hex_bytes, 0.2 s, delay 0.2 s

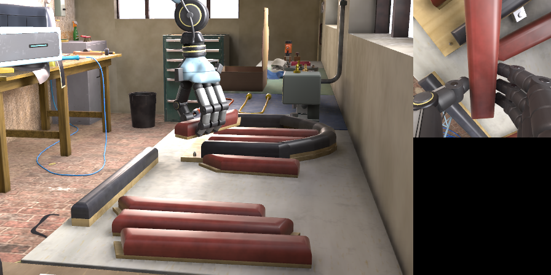R -22 271 1369, 5 100 -2, 71 -5 -70, 39, tips 0 -32 174, 30 30 177, 0 31 177, -30 32 177. Camera 394, 0 22 98, 100 0 0

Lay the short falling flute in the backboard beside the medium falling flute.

84A7088027E77F19D2D70800800800800800800800800800800800800
